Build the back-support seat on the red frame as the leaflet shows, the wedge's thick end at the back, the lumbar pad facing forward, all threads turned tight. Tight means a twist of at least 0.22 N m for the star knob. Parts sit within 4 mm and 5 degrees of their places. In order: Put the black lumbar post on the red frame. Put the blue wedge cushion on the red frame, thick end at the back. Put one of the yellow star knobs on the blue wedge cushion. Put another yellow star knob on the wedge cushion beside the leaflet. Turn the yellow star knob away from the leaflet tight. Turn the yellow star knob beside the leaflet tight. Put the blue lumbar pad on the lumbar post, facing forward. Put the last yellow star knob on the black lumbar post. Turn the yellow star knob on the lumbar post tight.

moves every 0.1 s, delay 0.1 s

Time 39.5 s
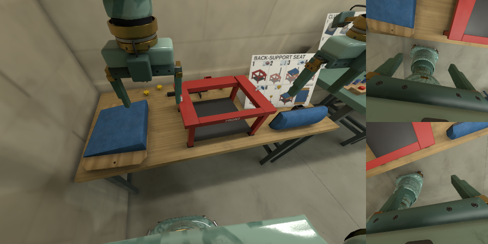C551 R588554320500600499599500512110e631514264 L483551306500600499599500512110e413500284

hold
B501498503
B503493511
R500500500 L500500500 B507487522
B511480533
B514474543
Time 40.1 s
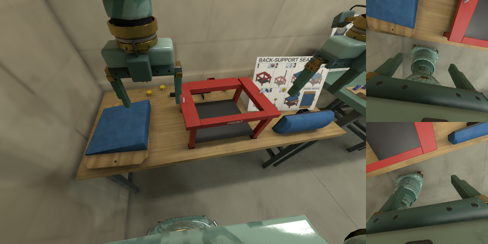C551 R588554320500600499599500512110e631514264 L483551306500600499599500512110e414500284

B516469552
B519464560
B522460567
B524457572
B526455576
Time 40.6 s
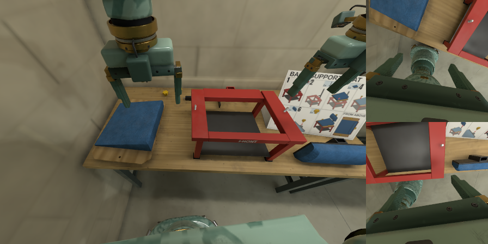C551 R588554320500600499599500512110e630514259 L483551306500600499599500512110e413500285

B526454577
B526454577
B525455575
B524456573
B523459569
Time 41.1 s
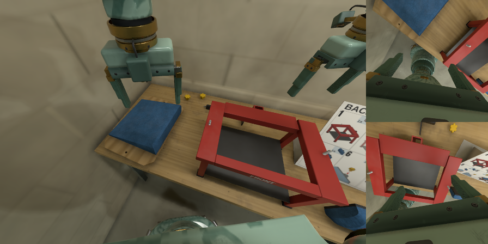C551 R588554320500600499599500512110e631514264 L483551306500600499599500512110e413500284

B520464561
B518468553
B515472545
R500499499 L500499499 B511478536
B507485525
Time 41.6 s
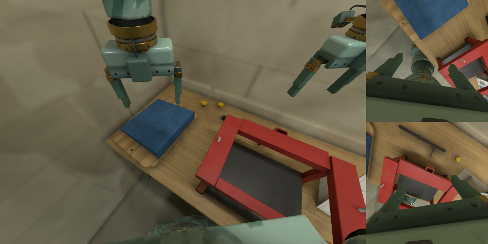C551 R588555320500600499599500512110e631514261 L483552306500600499599500512110e413500284

B504492513
hold
hold
hold
hold
hold
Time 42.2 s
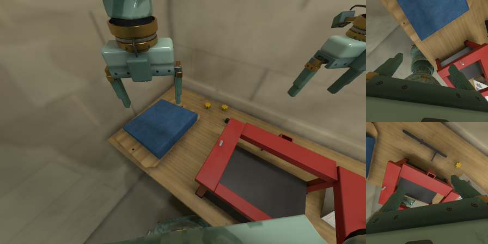C551 R588554320500600499599500512110e631514264 L483551306500600499599500512110e413500284

hold
R500505501499498499460
R501512504498494497460e498505509
R502522509495490494460e495509518
R503532513493486492481
R503541517491483491500
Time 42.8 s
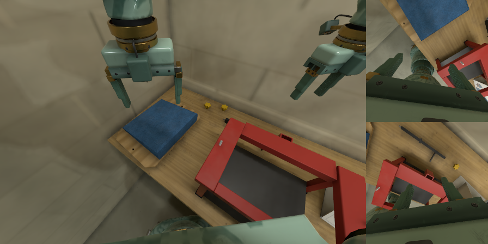C551 R589562323507600494597495524051e629516271 L483551306500600499599500512110e413500284

R503544519490481490500
R504546519488480491500
R504546520487479492500
R503547520487480492500
R503547519487481493500
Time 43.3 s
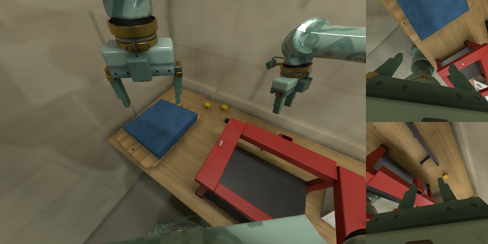C551 R590587334528593478580490560051e616523290 L483551306500600499599500512110e413499284

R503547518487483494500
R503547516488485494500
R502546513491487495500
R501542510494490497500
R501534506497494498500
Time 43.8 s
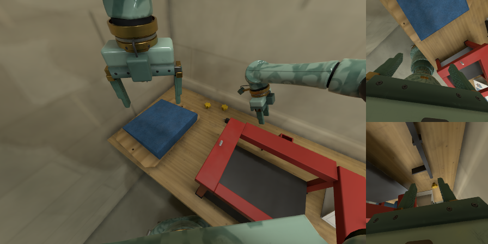C551 R591611342544584468560498580051e602536302 L483551306500600499599500512110e413499284

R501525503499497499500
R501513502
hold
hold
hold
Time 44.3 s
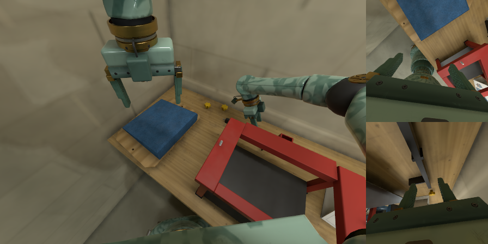C551 R592623344548582468556500583051e597544305 L483551306500600499599500512110e413499284

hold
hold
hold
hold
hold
